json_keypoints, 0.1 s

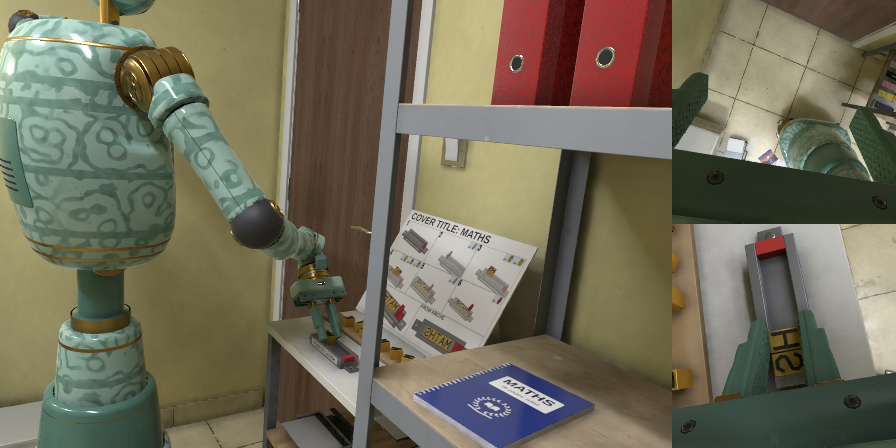R 333 -411 38, -13 -64 -76, -98 20 0, 23. L 332 391 466, 43 -3 -90, -3 -100 2, 110. Base. Camera -382 -1201 481, 66 73 -19, 75 -66 7
{"right": {"points": [348.8, -334.3, 128.9, 354.3, -415.1, 37.7, 311.8, -406.3, 37.6]}, "left": {"points": [279.9, 394.9, 573.6, 329.7, 325.9, 466.9, 334.2, 455.8, 464.2]}, "base": [0.0, 0.0, 0.000]}

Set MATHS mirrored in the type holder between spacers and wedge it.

{"right": {"points": [349.1, -334.2, 128.5, 361.9, -416.5, 37.4, 304.8, -404.7, 37.3]}, "left": {"points": [280.1, 394.7, 573.6, 329.9, 325.8, 466.9, 334.4, 455.7, 464.2]}, "base": [0.1, 0.0, 0.000]}
